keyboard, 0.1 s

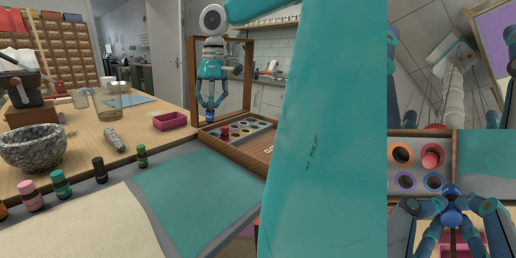R 53 145 510, -1 100 -1, -100 -1 9, 17, tips 0 -14 123, 14 0 124, 0 16 123, -16 0 123. L -378 -16 -250, 0 100 -1, -86 0 52, 126, tips 0 73 123, 73 0 123, 0 -73 123, -73 0 123. Base. Head -60 24. Camera 1152, 0 41 91, 100 0 0

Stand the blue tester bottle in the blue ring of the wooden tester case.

R> d4 f12 w8 x15
